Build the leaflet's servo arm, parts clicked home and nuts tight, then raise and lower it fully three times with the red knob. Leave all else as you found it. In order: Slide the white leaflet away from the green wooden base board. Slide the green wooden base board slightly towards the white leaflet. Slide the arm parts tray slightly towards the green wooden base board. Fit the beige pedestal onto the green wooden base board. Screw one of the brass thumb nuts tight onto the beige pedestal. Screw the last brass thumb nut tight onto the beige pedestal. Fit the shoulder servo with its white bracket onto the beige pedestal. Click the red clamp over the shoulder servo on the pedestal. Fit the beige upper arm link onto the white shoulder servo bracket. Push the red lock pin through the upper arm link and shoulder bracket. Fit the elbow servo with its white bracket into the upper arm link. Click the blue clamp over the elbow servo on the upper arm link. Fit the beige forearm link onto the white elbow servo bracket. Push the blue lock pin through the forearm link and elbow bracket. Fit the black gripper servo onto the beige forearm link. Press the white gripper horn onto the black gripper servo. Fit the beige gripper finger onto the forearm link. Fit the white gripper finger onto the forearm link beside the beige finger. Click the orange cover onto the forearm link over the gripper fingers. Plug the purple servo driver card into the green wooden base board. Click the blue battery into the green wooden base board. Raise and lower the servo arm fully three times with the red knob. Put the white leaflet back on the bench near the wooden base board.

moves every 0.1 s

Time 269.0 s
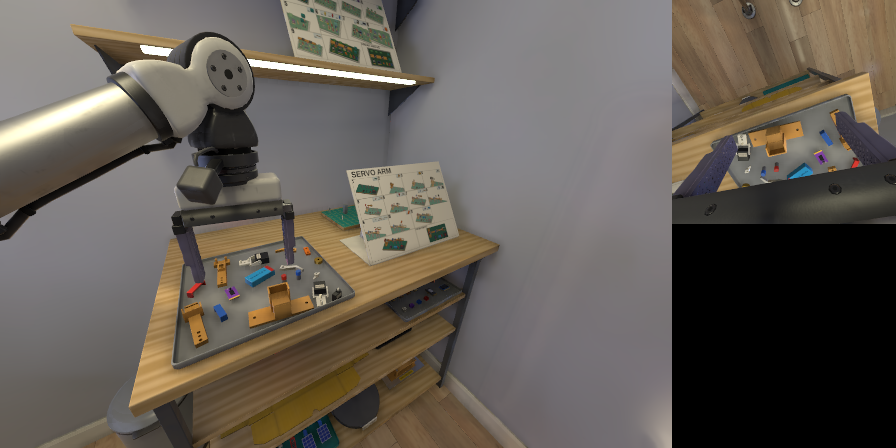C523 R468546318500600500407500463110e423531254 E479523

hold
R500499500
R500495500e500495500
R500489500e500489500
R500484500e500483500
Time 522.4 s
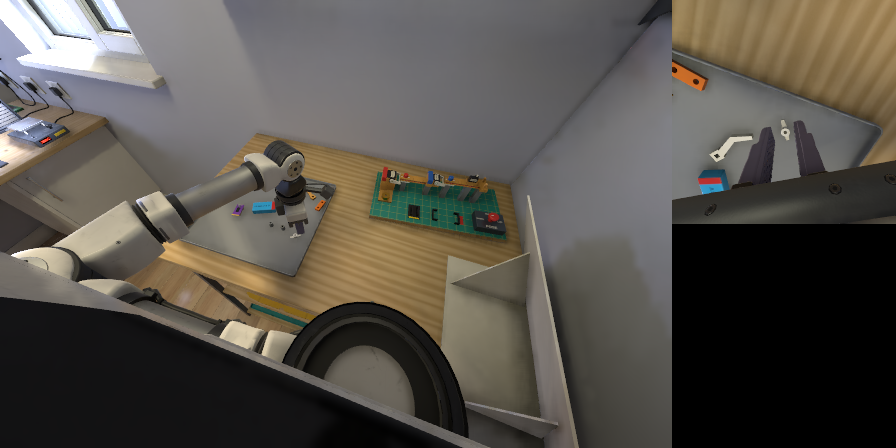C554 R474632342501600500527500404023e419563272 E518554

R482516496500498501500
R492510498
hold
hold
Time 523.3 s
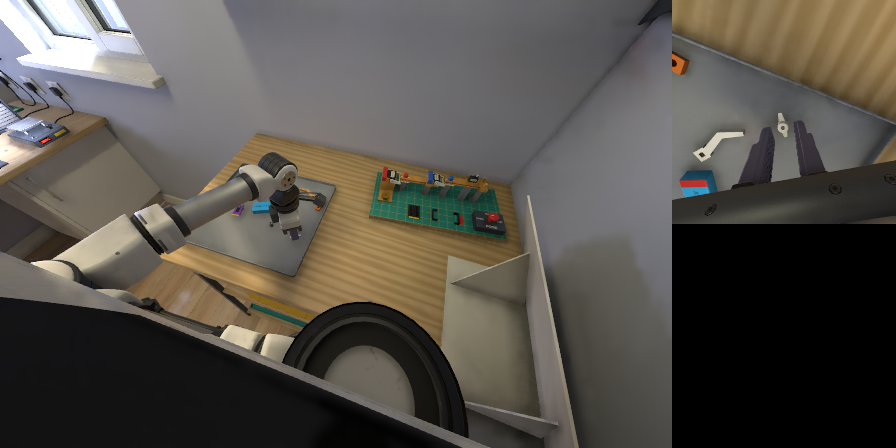C554 R471637341501600500528500404023e418565269 E518554

R500511501
R500508500
R500503500
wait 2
R500500500500501500477
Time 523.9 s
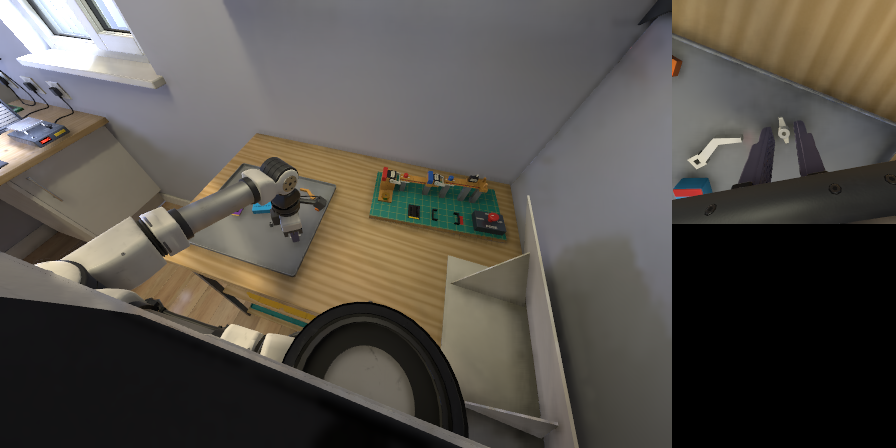C554 R471640342501600500528500404023e418567270 E518554

hold
R500500500500500500500
hold
hold
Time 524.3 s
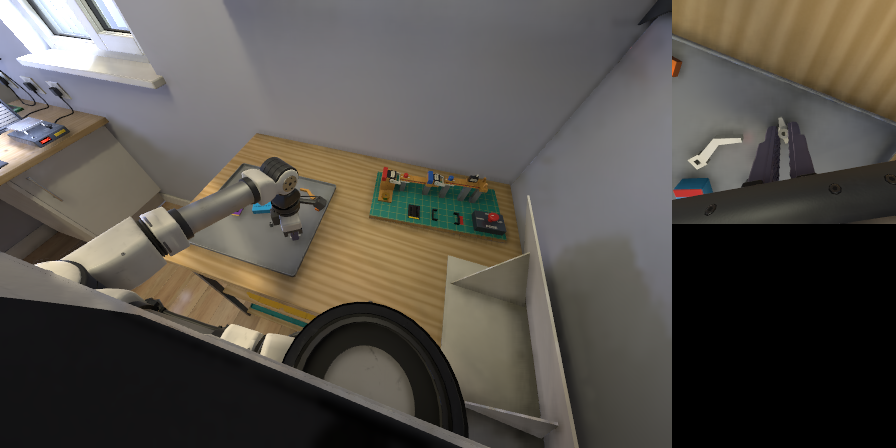C554 R471640342501600500527500404011e418567270 E518554

hold
R500496500
R501490500
R509483502500501500500
R521478506500502500500
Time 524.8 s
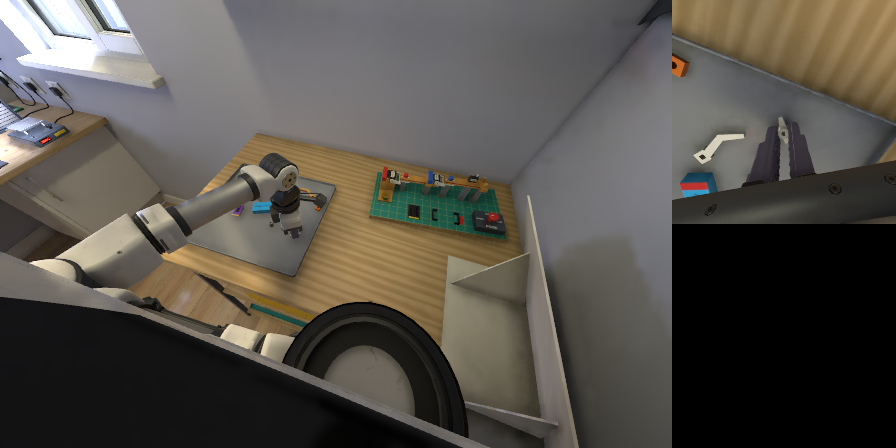C554 R472636342501600500527500404011e419565270 E518554

R536476510500504500500
R550475513500506500500
R559477515500507500500
R563480516500507500500
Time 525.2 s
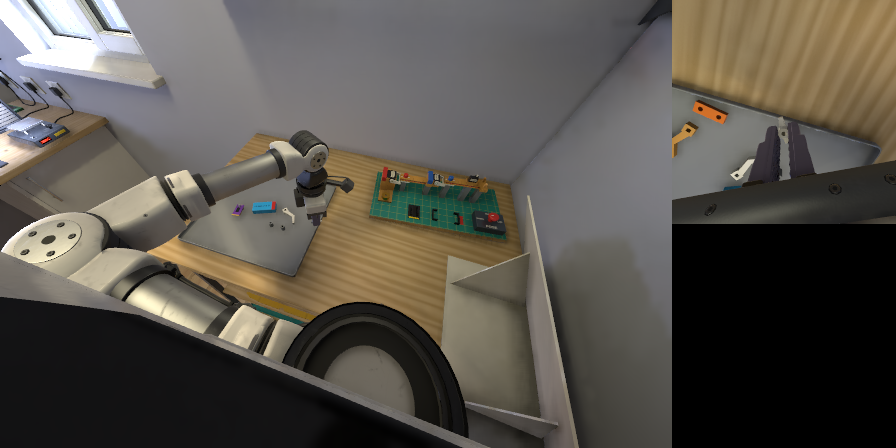C554 R490626347500600500520500402011e425559286 E518554

R563483516500507500500
R564484516500507499500
R564485516500507499500
R564486516500507500500
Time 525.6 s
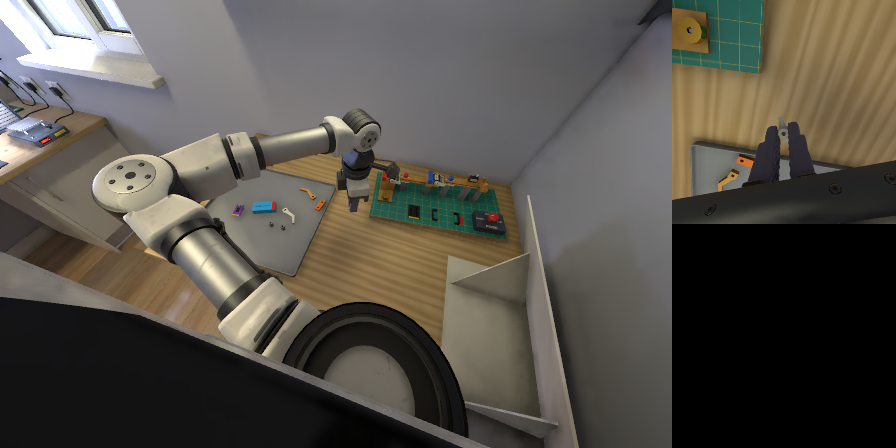C554 R515620353500600499510499401011e439556307 E518554

R563485516500507500500
R564485516500507499500
R564485516501507499500
R564485516501507500500
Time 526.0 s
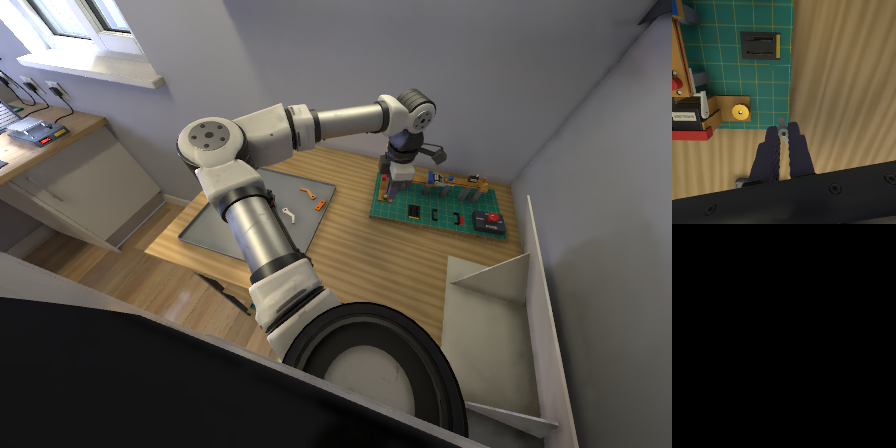C554 R541614360500600499500499400011e459553324 E518554

R563485516501507500500
R563485516500507499500
R563486516500507499500
R563486516501507500500
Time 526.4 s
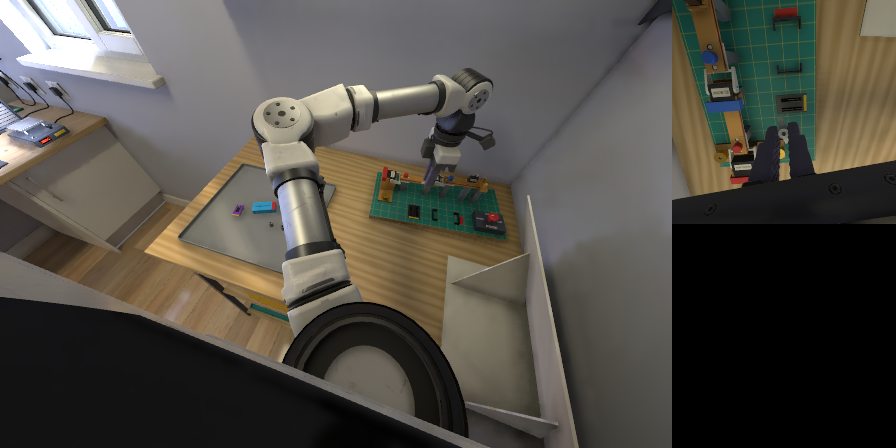C554 R567608366500600498491498400011e484551334 E518554

R564487516501507500500
R563489516501507500500
R559495515501506499500
R551503513501506499500
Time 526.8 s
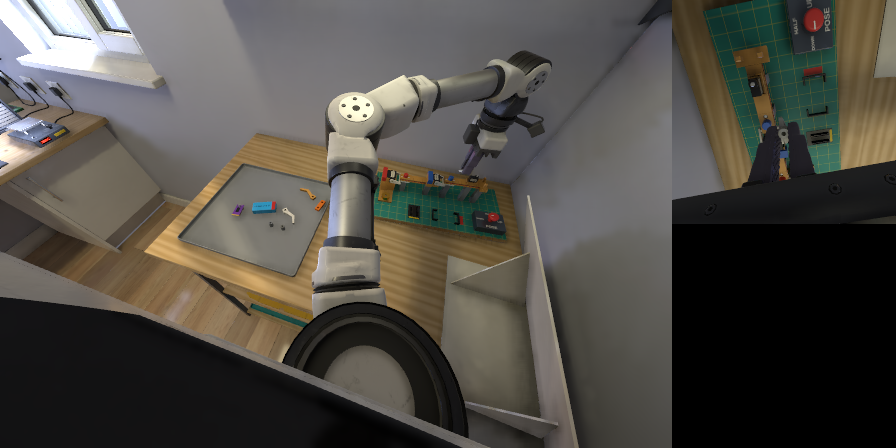C554 R592604373500600499481499402011e511552337 E518554

R537511511501504500500
R522515507500502500500
R510513504500501500500
R503508502
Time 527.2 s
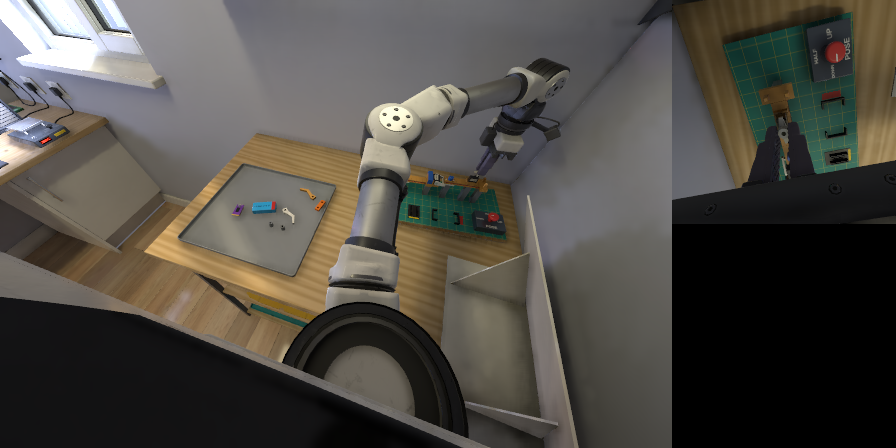C554 R604608376500600499477498403011e524555336 E518554

hold
hold
hold
R499500501501500499500
R499500501501501499500
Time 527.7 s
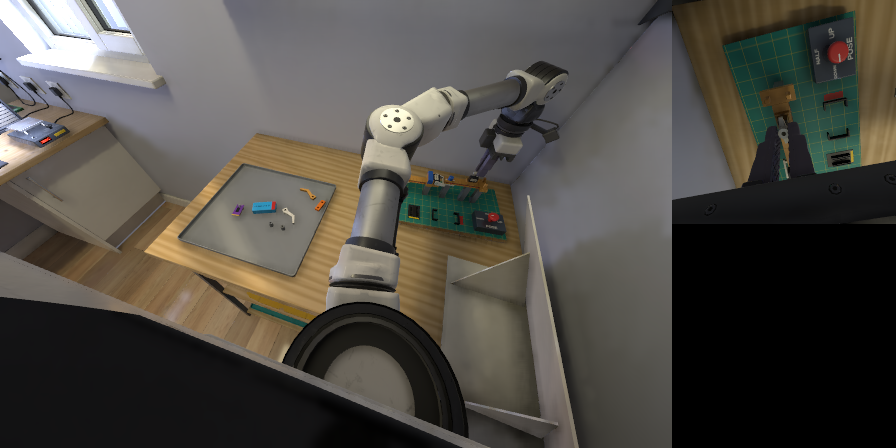C554 R604609376500600499477499403011e523556336 E518554

hold
R500501500
hold
hold
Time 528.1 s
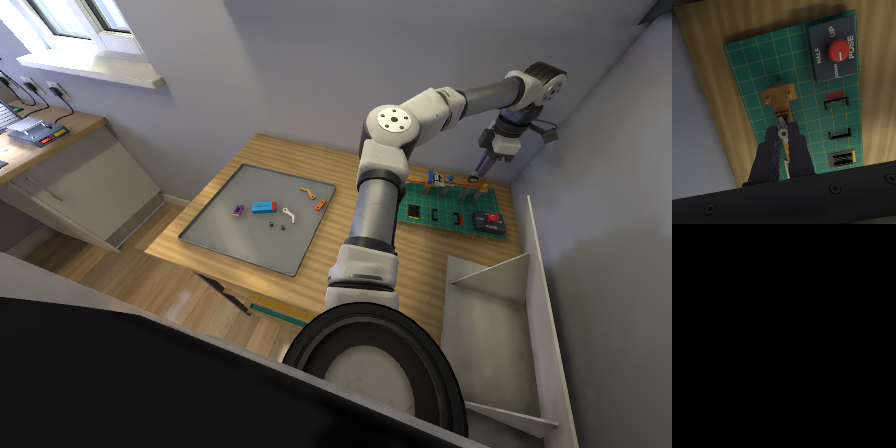C554 R603609376500600500476500403011e523556337 E518554

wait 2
R501501499
R501502500
R500503500
R500503500
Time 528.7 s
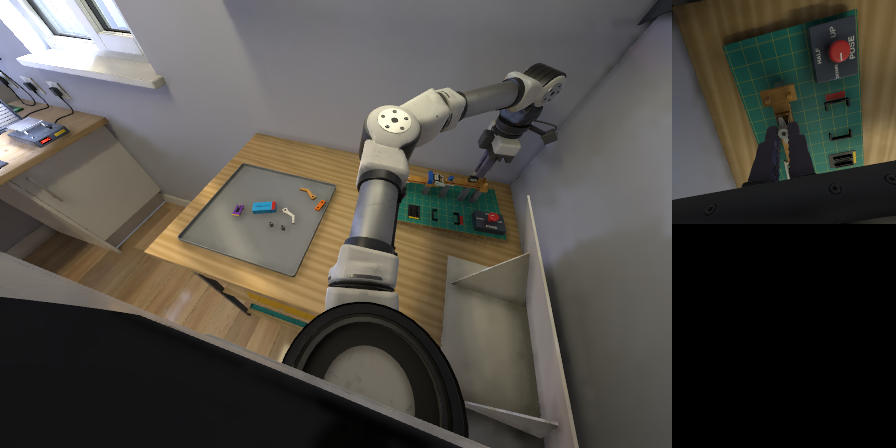C554 R604610376500600500476500403011e523556337 E518554

R500504500
R500504500
R500504500
hold
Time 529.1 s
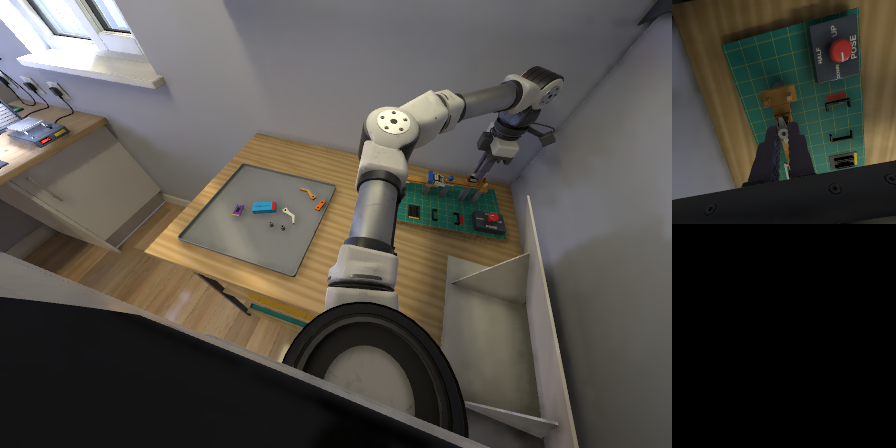C554 R604611376500600500476500403011e523557337 E518554

hold
R500507500
R500512500
R500515500
R501516500499500501500
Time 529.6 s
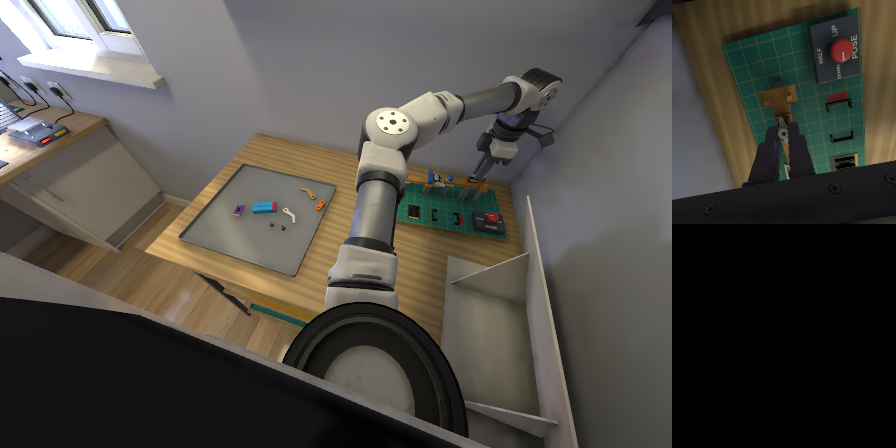C554 R604612376501600500476501403011e523557337 E518554

hold
hold
R500507499
R500500499
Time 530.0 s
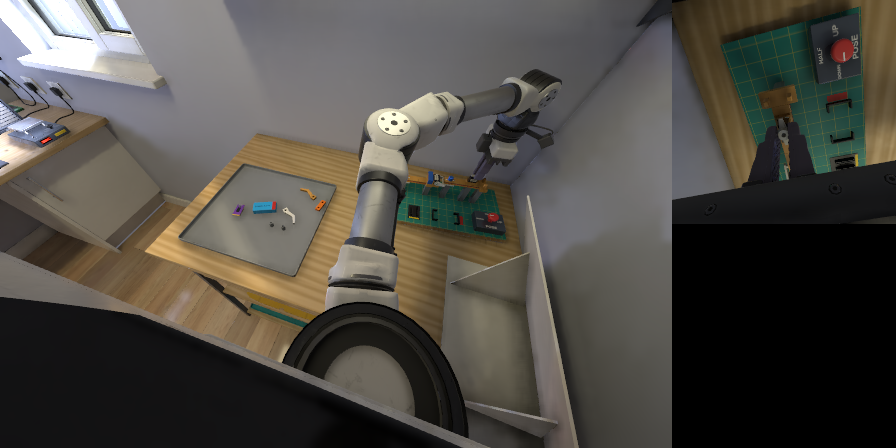C554 R604612376500600500476500403011e523557337 E518554

R500496500
R500493499
hold
hold
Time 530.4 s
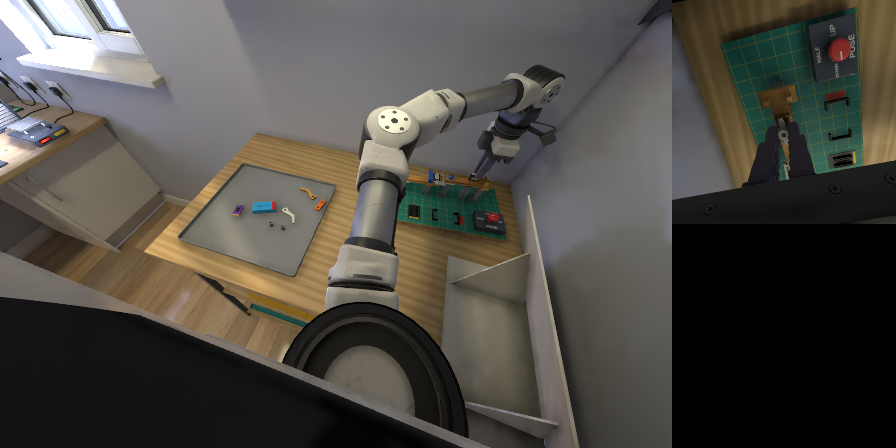C554 R603610376500600499476499403011e523556337 E518554

R502499500
hold
hold
R501502499
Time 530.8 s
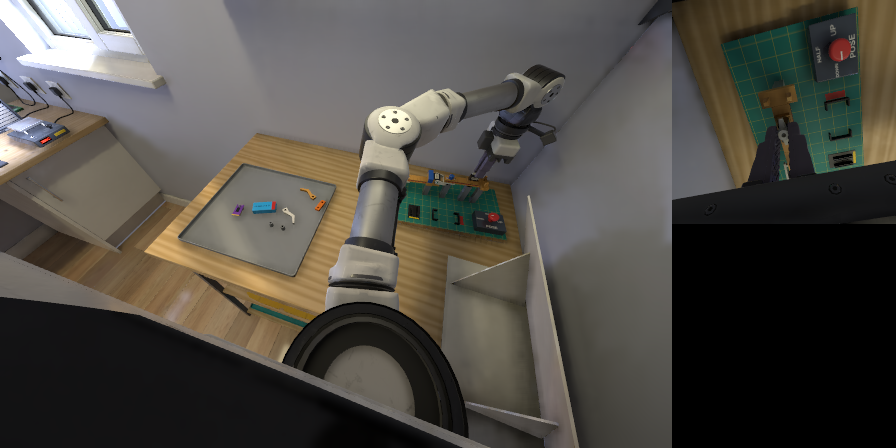C554 R603610376500600499476499403011e523556337 E518554

R501504499
R501504500
hold
hold
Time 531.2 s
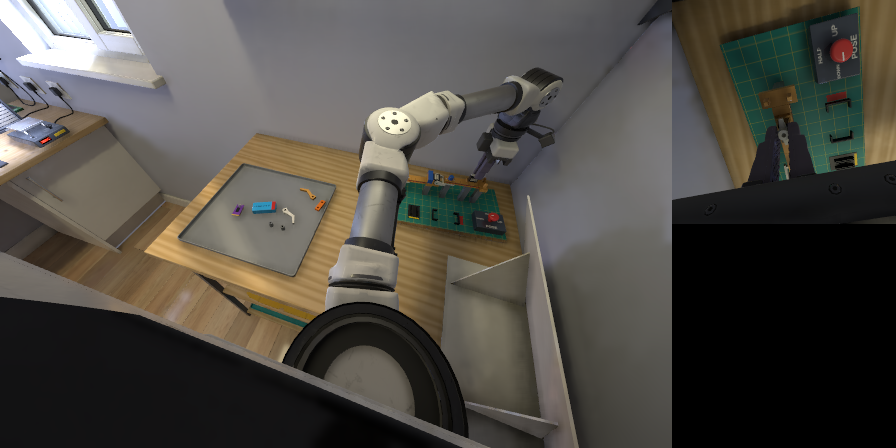C554 R604612376500600500476499403011e523557337 E518554

hold
R500500499500500500510
hold
hold
hold
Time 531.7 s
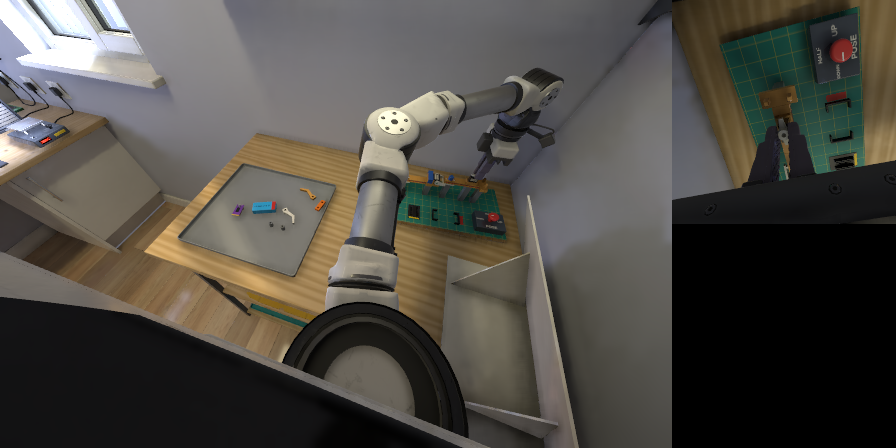C554 R604612376500600500476500403013e523557337 E518554

hold
hold
R500496500
R500490500
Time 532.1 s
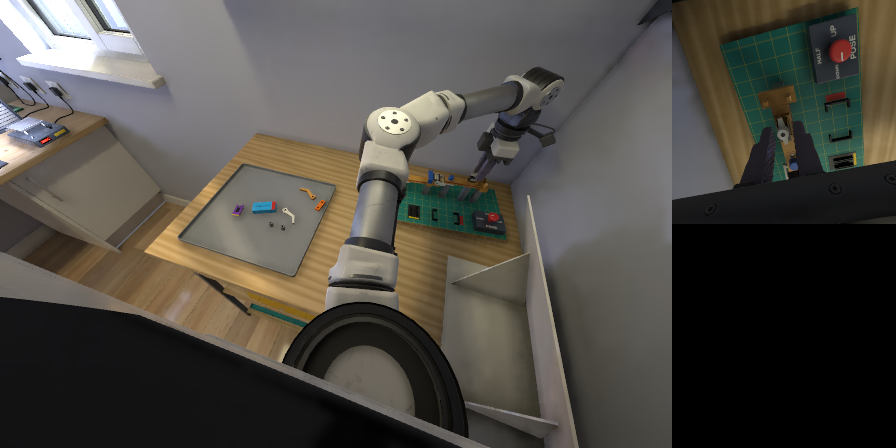C554 R604611376500600499476499403021e523557337 E518554

R493483501500501500500
R480479502500504500500
R461483504500507500500
R445492505500510500500
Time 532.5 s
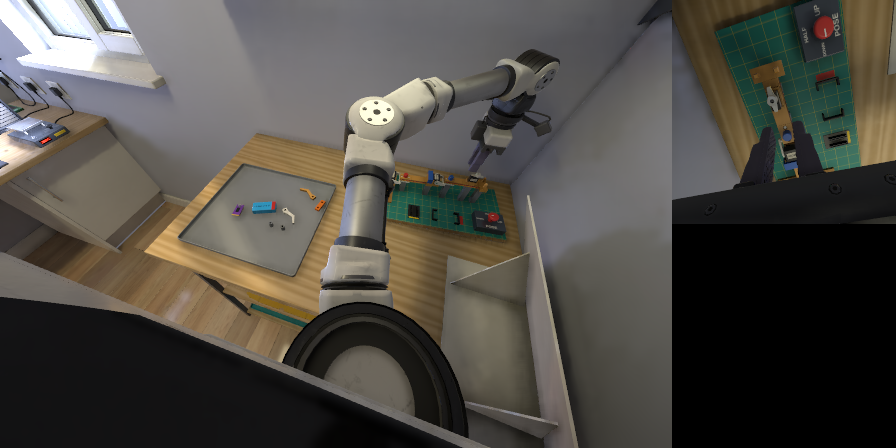C554 R593604377500600500469500405021e516553337 E518554

R435501506500512500500
R432507505499513500500
R432510505499513500500
R432511505499512500500
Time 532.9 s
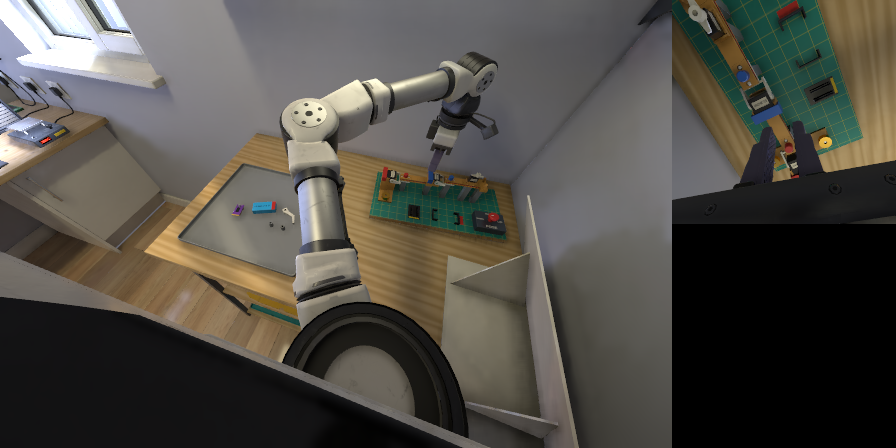C554 R566606379501600500453500412021e490553336 E518554

R432512506500512501500
R432512506500512501500
R432513505499513500500
R433513505499512500500
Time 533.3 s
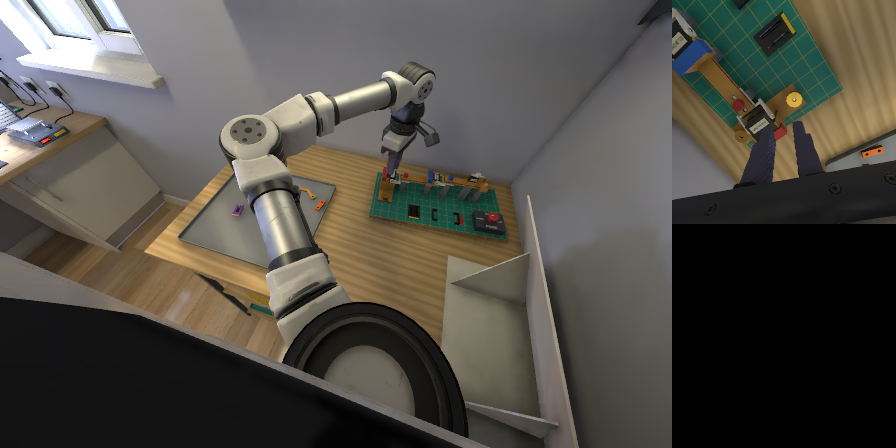C554 R538611381501600500438500421021e468556330 E518554

R433515505500512501500e456514478
R434518505500512501500
R434520505499512500500
R435521505499512500500
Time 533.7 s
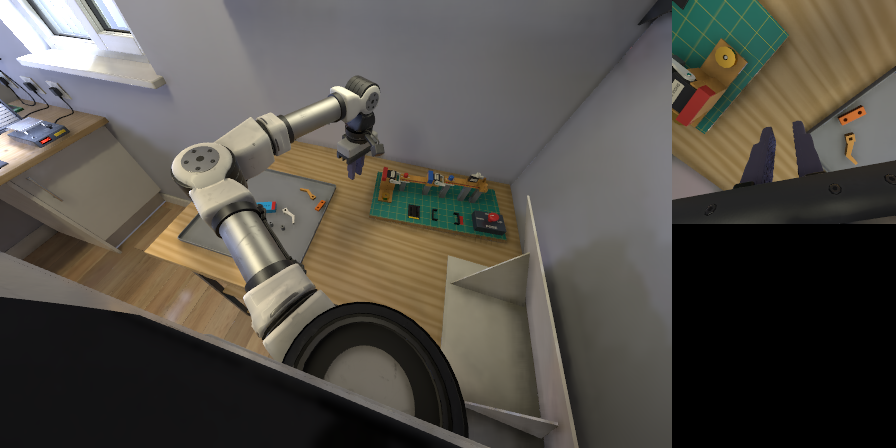C554 R512618383501600499426500433021e451562320 E518554

R436522505500512501500
R437524505500512501500
R442526504500510500500
R450526504500509500500
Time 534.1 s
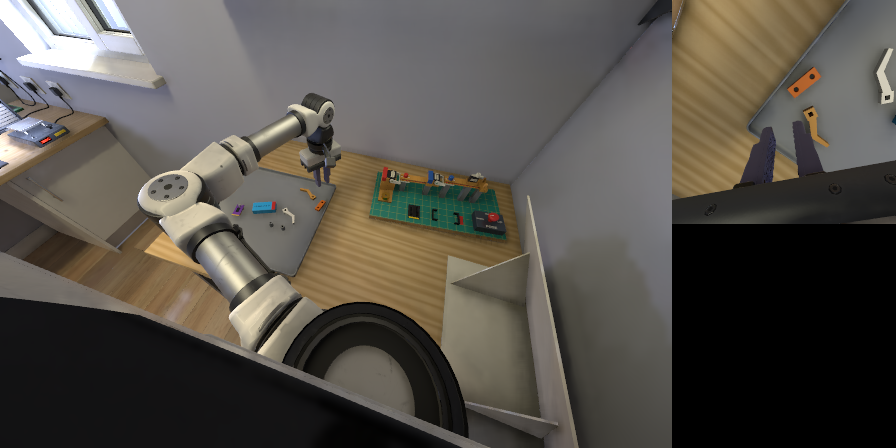C554 R487628384501600499416501445021e439568310 E518554

R462524503500507501500
R476521502500505501500
R488514501
R495507500
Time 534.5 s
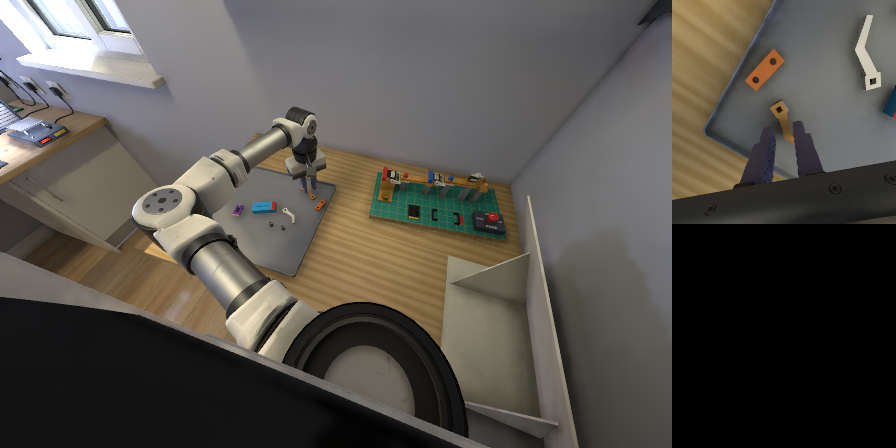C554 R478636385500600499413500451021e436572307 E518554

hold
hold
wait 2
R501504500
R500509500
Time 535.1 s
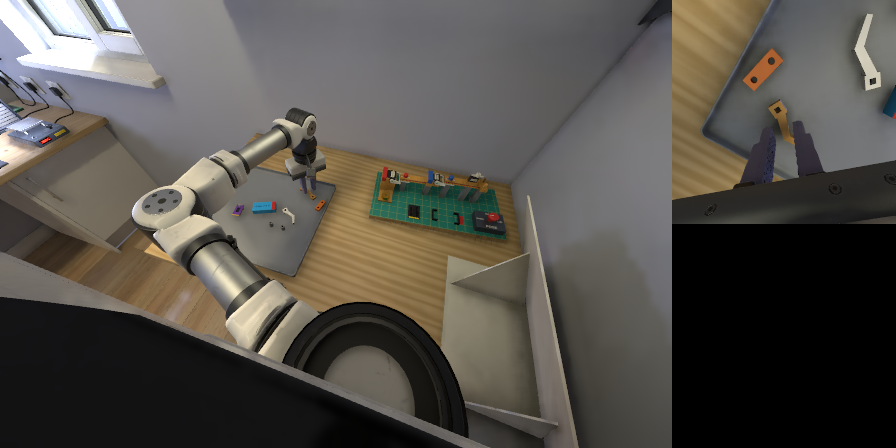C554 R478636385500600499413500450021e436572307 E518554

R500512500
R500511500
R500507500
hold
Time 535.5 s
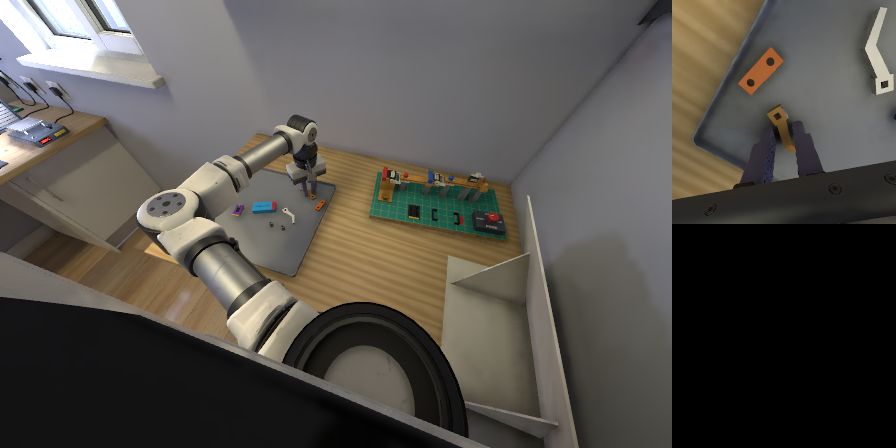C554 R478640385500600499413500450021e436574307 E518554

hold
hold
R500500500500500500479
hold
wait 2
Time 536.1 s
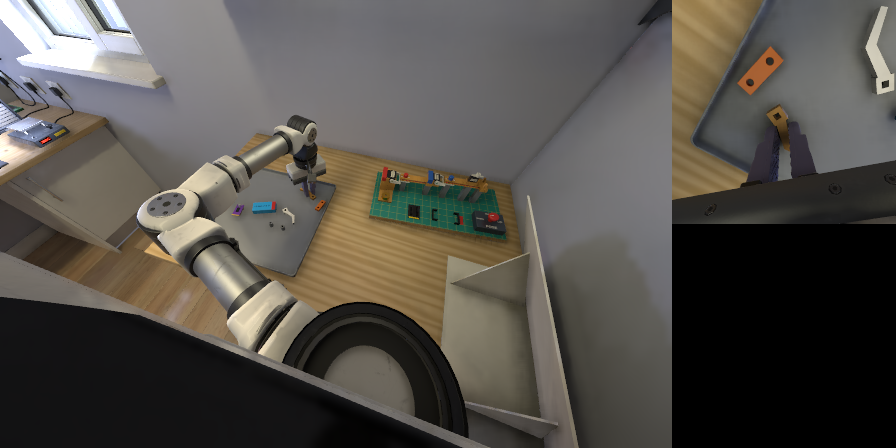C554 R478641385500600499413500450009e436574307 E518554

hold
hold
R501497500
R501491500500499500500
R507483499500494500500
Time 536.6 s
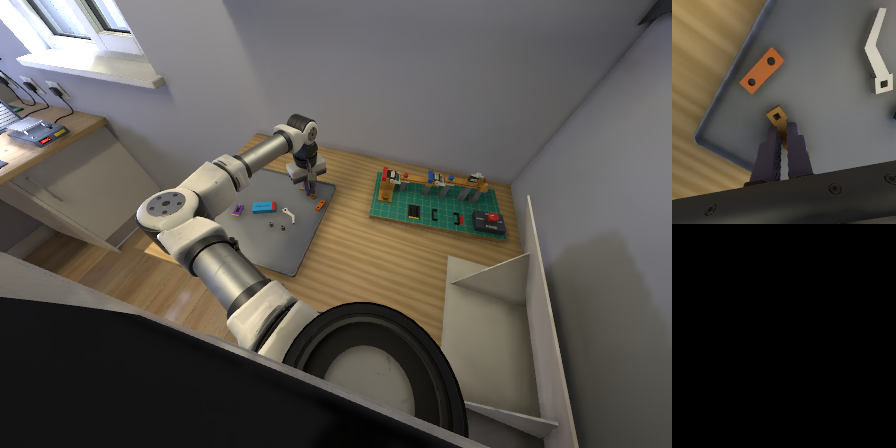C554 R478639385500600499413500450009e436574307 E518554

R517477498500487500500
R532473496500477500500
R545470495500467500500
R553470493500461500500
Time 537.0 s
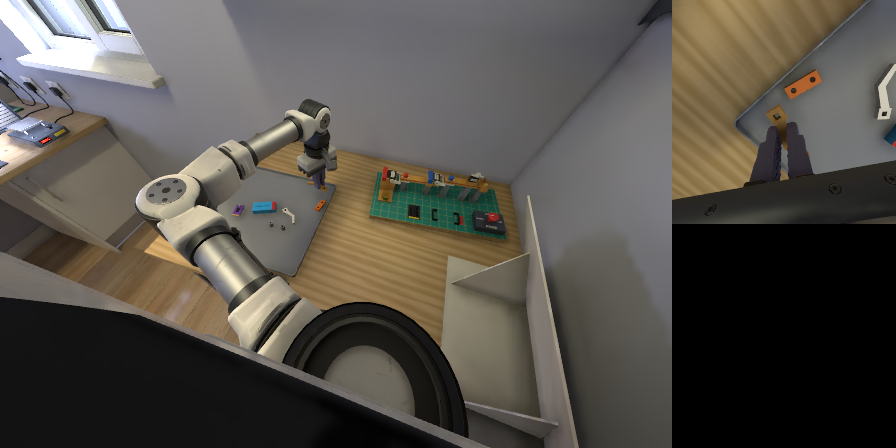C554 R490629384500600499432500427009e439568310 E518554

R556472494500458500500
R556475493500457499500
R557477493500457499500
R557478493501457500500
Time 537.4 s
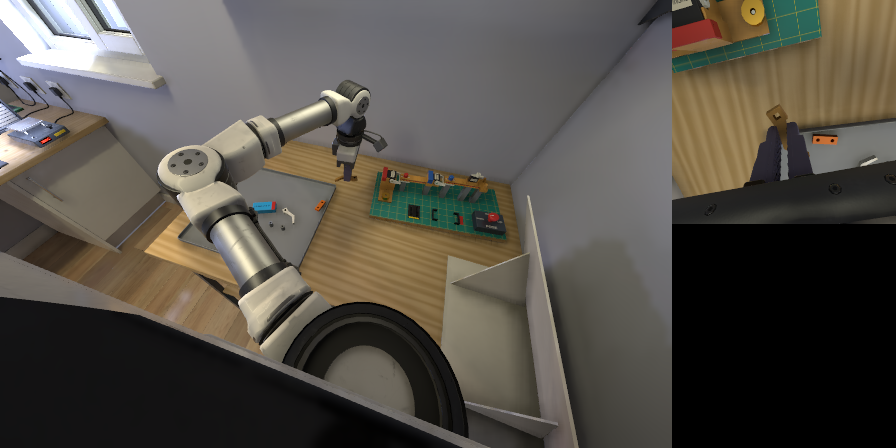C554 R512618381500600499485499401009e449560318 E518554

R557478493500457500500
R556481493500457499500
R556486493500457499500
R556490493501457500500
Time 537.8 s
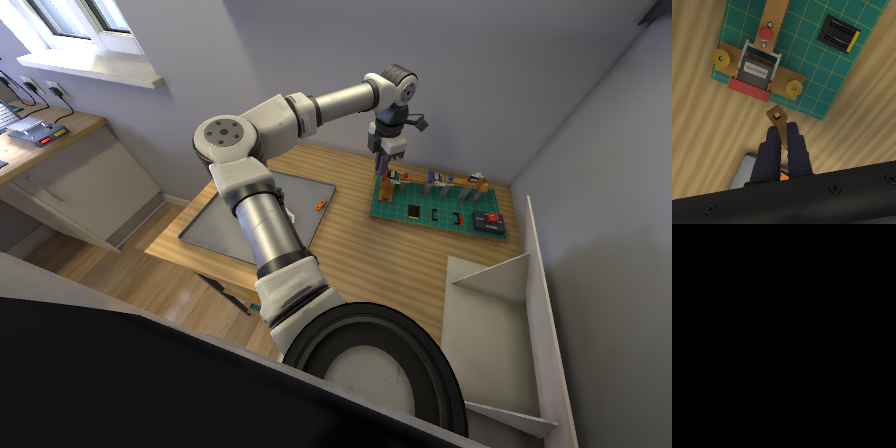C554 R535610378500600499544499410009e463553326 E518554

R556491493500457500500
R556491493500457500500e541492515
R556491493500458499500
R556491493501458500500
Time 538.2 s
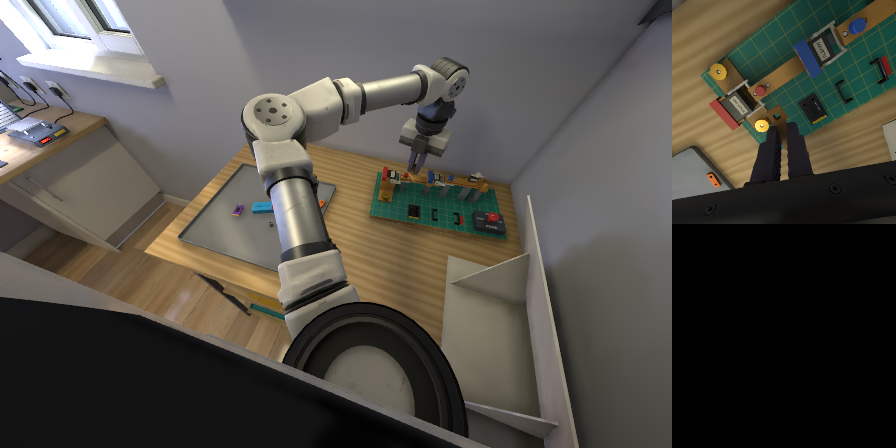C554 R558607375500600499587500450009e480549332 E518554

R556491493501457500500
R556491493500457500500
R556491493500457499500
R556492493501457499500
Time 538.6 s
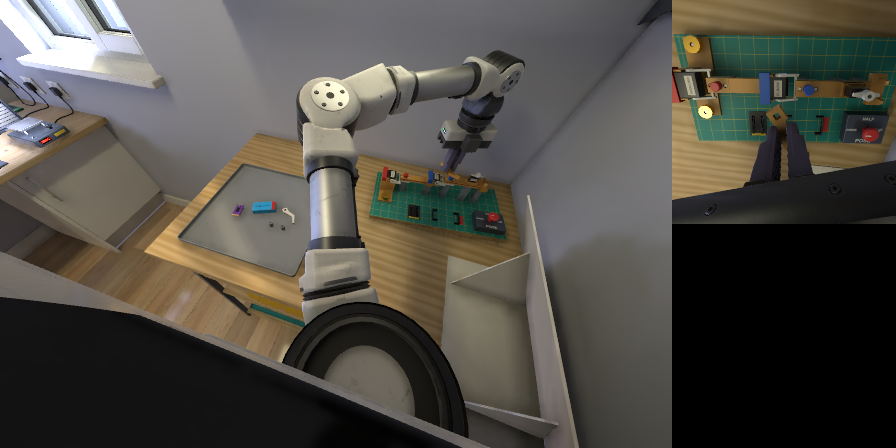C554 R581603373500600499600500508009e500545335 E518554

R556493493501457500500
R556497493500458500500
R556502493500458499500
R550511493501462499500
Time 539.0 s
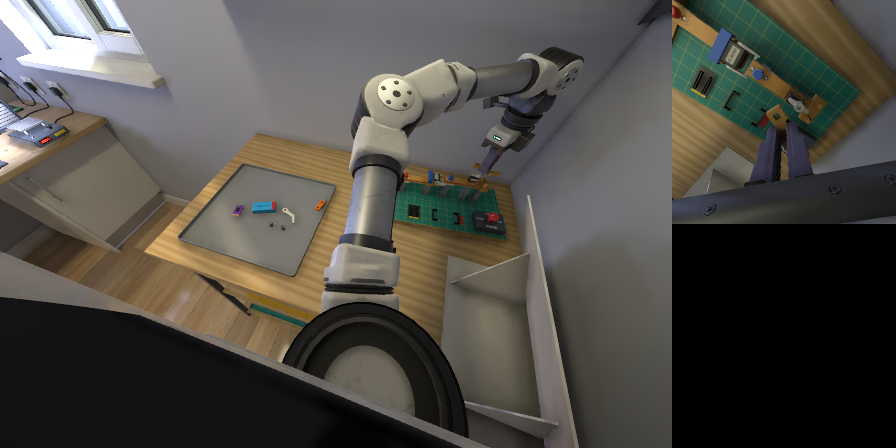C554 R604602370500600499578501563009e522544333 E518554

R540520495501469500500
R525525497500480500500
R511525499500491499500
R502517500
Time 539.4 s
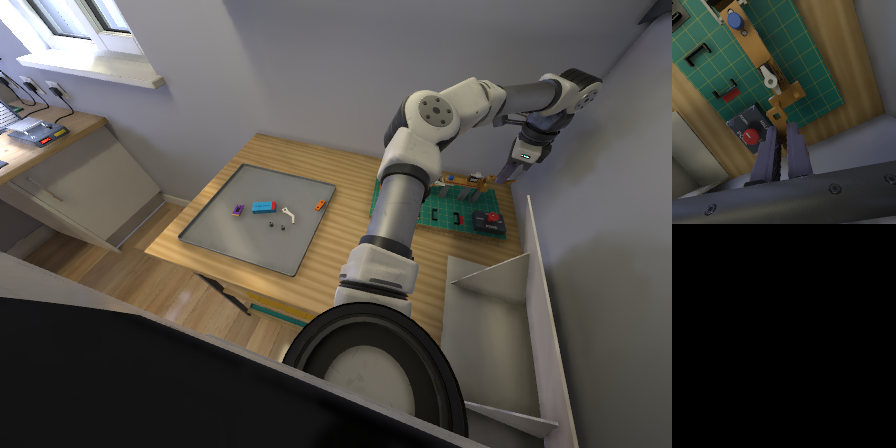C554 R615611368500600499554501584009e533549332 E518554

R499508500
hold
hold
hold
R500501500500500501500
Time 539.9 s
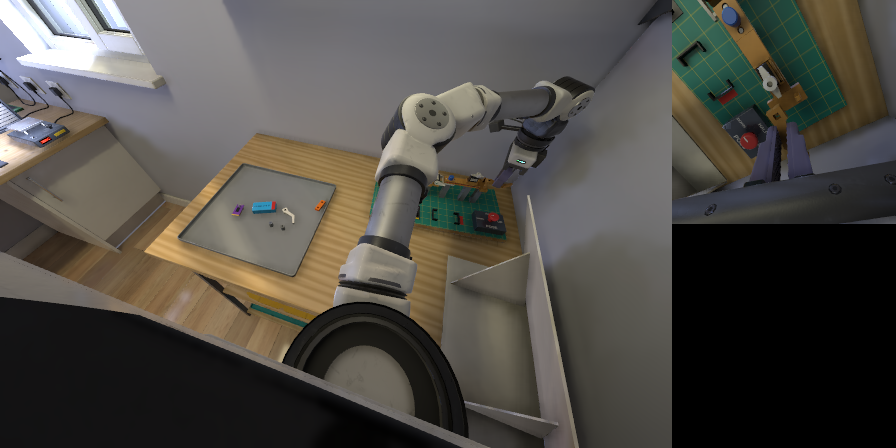C554 R615613368500600500555500584009e533550333 E518554

R500503500500499501500
R500504500
R500504501
R500503501
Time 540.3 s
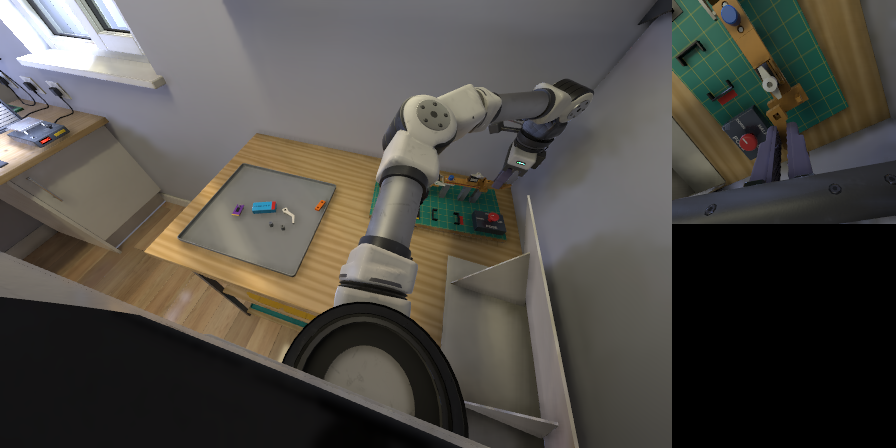C554 R615614368499600500554501584009e533551333 E518554

R500504500
R500506500
R500508500
R500509500
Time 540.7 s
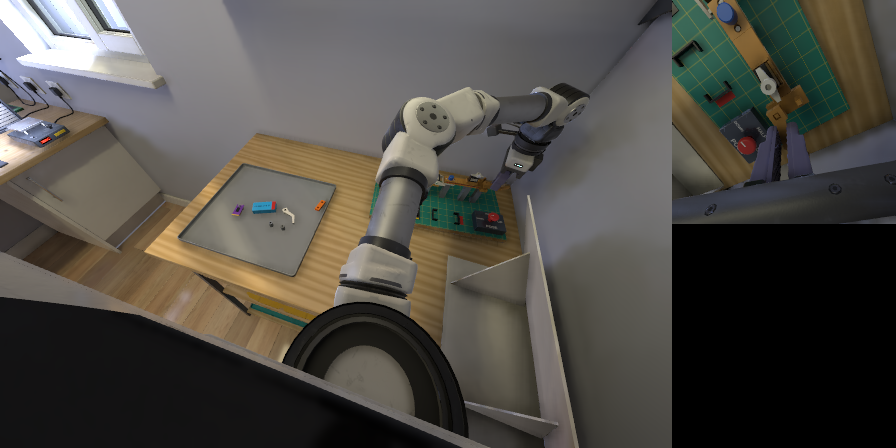C554 R615617369499600500554501584009e533552333 E518554

R500508500
R500505500
hold
hold
R500506500499500500500
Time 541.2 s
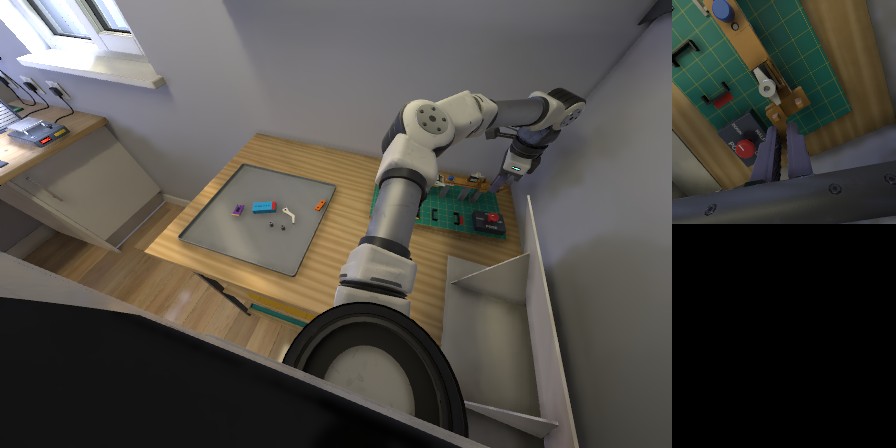C554 R615618369499600500554500584009e533552333 E518554

R500510500
R500512500498500499500
R500514500
hold
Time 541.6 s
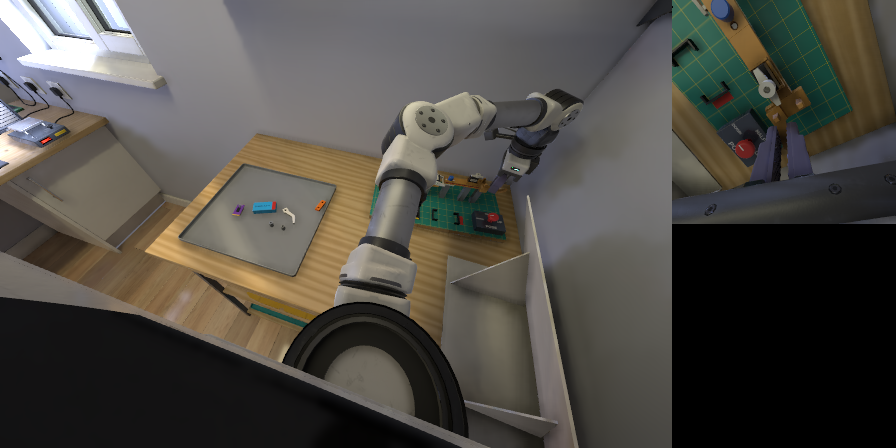C554 R616619369500600499554501584009e534553334 E518554

hold
R500508501499500500500
R500502500500500501500
R500499500
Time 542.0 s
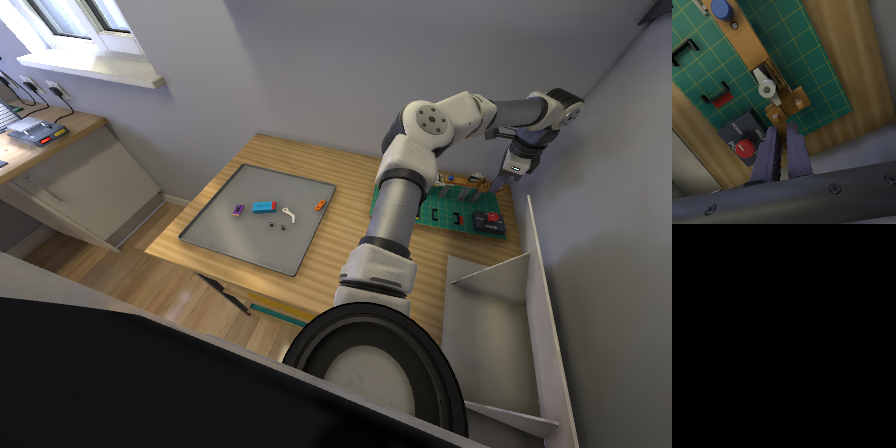C554 R615618368500600499554501584009e533553333 E518554

R500496500
hold
R500496500
hold
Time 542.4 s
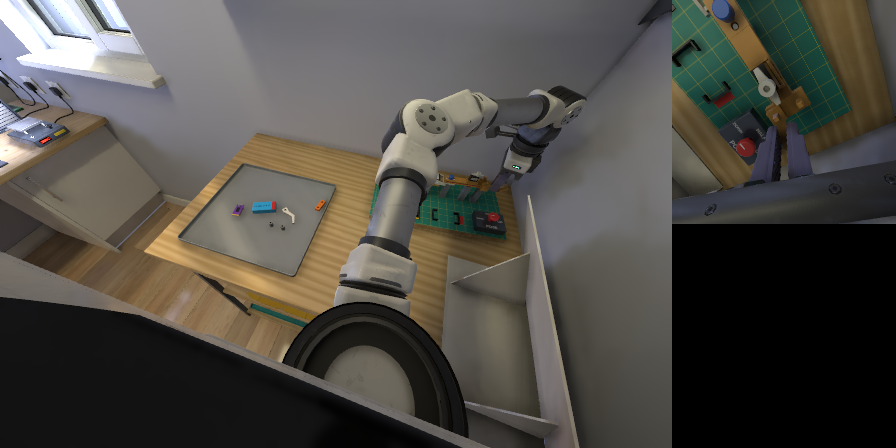C554 R615617368500600499554501584009e533552333 E518554

hold
hold
R500503500
R500505500
R500505500
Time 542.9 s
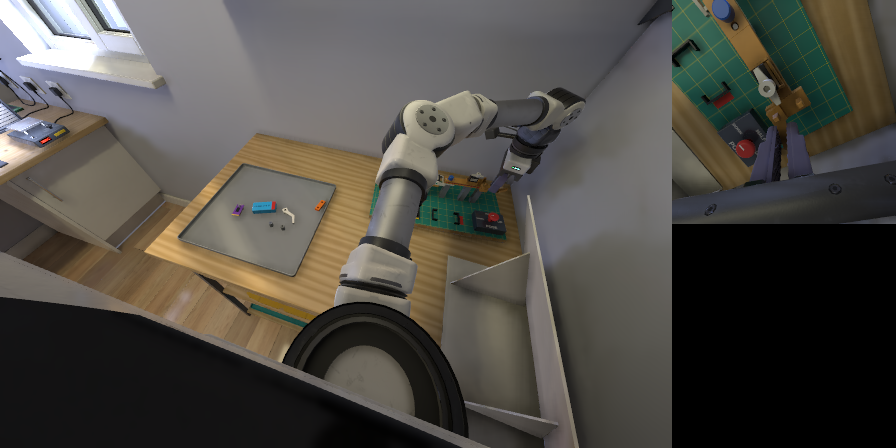C554 R615618368499600499554501584009e533552333 E518554

hold
hold
R500502500500500500512
hold
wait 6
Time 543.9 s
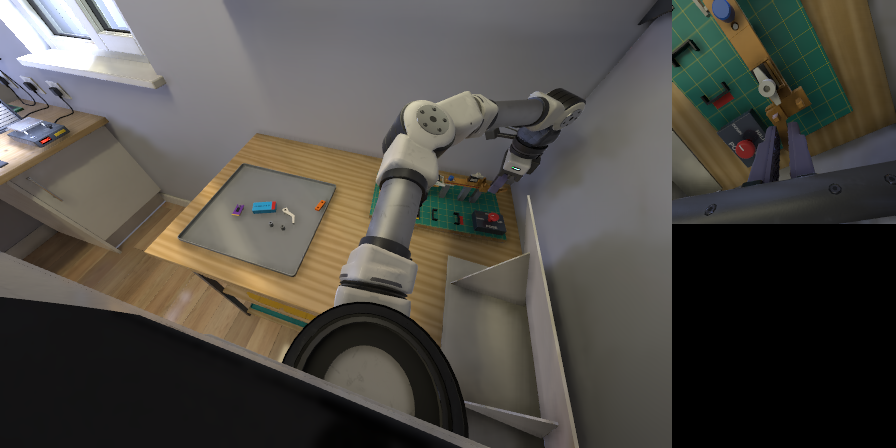C554 R615619368499600499554501584018e534553333 E518554

hold
hold
R500496500
R500490500
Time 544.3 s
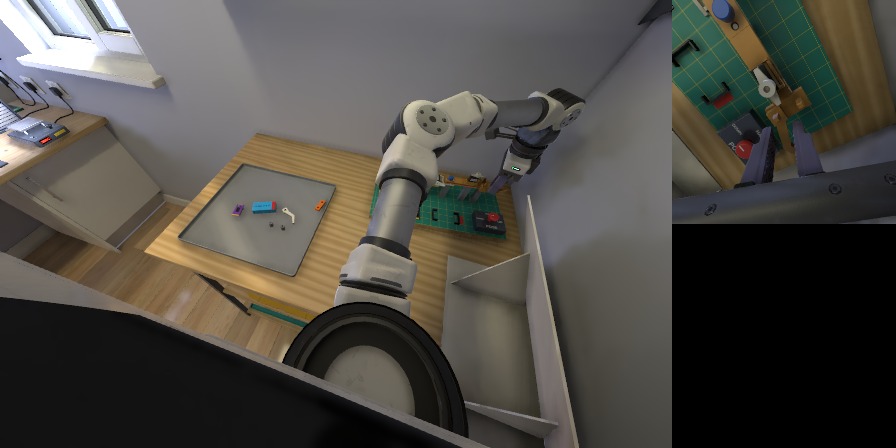C554 R615618368499600499554501584021e533553333 E518554

R497481500
R492473500
R479469499500501499500
R463467498
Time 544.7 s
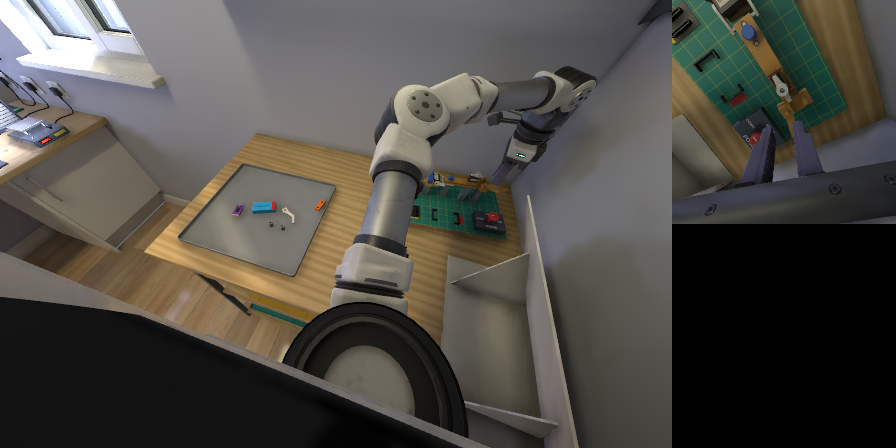C554 R609607368500600500554500584021e529547333 E518554

R447476498500501500500e445488507
R440491498e438496506
R437505499e436500503
R436511498499501501500e436508501
